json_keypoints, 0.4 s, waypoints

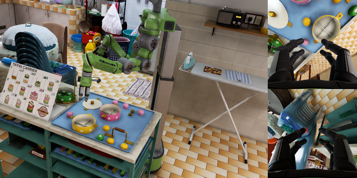R 517 -266 954, 52 -9 -85, -39 86 -33, 35, tips 18 -26 147, 18 25 146, -18 25 146, -18 -26 146. L 475 540 1007, 12 2 -99, -20 98 -1, 48, tips 19 32 146, 18 -32 147, -18 -32 146, -18 32 146. Base. Camera 255 1835 1761, -6 -89 -46, -99 1 11
{"right": {"points": [454.7, -255.0, 1055.9, 527.3, -289.4, 962.6, 505.8, -241.9, 944.7], "thumb": [18.4, -25.7, 146.8], "index": [18.4, 25.4, 146.4], "middle": [-18.4, 25.4, 146.4], "ring": [-18.4, -25.5, 146.4]}, "left": {"points": [459.9, 537.7, 1126.0, 467.9, 573.3, 1006.7, 481.3, 506.9, 1007.1], "thumb": [18.6, 32.0, 146.3], "index": [18.4, -31.8, 146.6], "middle": [-18.4, -31.8, 146.4], "ring": [-18.4, 31.7, 146.4]}, "base": [0.0, 0.0, 0.000]}

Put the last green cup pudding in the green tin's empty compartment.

{"right": {"points": [454.7, -254.8, 1055.9, 527.2, -289.4, 962.6, 505.5, -241.5, 944.5], "thumb": [18.4, -25.9, 146.8], "index": [18.4, 25.8, 146.4], "middle": [-18.4, 25.8, 146.4], "ring": [-18.4, -25.9, 146.5]}, "left": {"points": [392.9, 641.0, 1067.6, 383.1, 676.7, 948.6, 425.2, 623.7, 948.4], "thumb": [18.6, 32.1, 146.3], "index": [18.4, -32.0, 146.7], "ring": [-18.4, 31.9, 146.4]}, "base": [-0.1, 0.0, 0.000]}
